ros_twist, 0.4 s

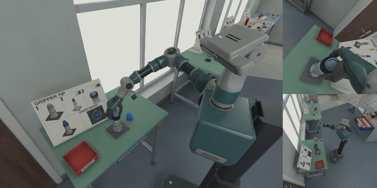R 568 -51 138, 1 0 -100, 46 89 0, 50, tips 14 14 124, 23 80 125, 6 78 125, -10 43 56, -22 42 51. Base. Camera 148 474 844, 33 -71 -63, -90 -43 1

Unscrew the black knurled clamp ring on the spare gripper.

twist: {linear: {x: -0.001, y: 0.000, z: 0.001}, angular: {x: -0.01, y: 0.01, z: 1.38}}
gripper: {position: 0.035}
thumb: {thumb_x: 0.000, thumb_y: 0.000, thumb_z: 0.000}
index: {index_x: 0.000, index_y: 0.000, index_z: 0.000}
middle: {middle_x: 0.000, middle_y: 0.000, middle_z: 0.000}
ring: {ring_x: 0.000, ring_y: 0.000, ring_z: 0.000}
little: {little_x: 0.000, little_y: 0.000, little_z: 0.000}
cmd_vel: {linear: {x: 0.000, y: 0.000}, angular: {z: 0.002}}
